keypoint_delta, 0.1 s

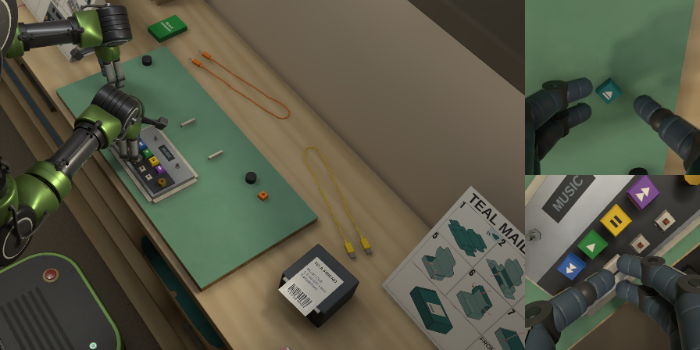R -174 1144 889, 5 100 1, -6 1 -100, 0, tips 0 -7 144, 12 12 146, -12 9 146. L -265 1160 1127, 0 100 0, -51 0 86, 33, tips 0 26 146, 12 -24 147, -12 -24 147. Base. Camera 1215, 8 80 59, 99 -10 0

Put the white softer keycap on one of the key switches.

R503498499502500505501500496t500499500i500498499m500500500 L500500500497500504502500496t500500500i500500500m500500500
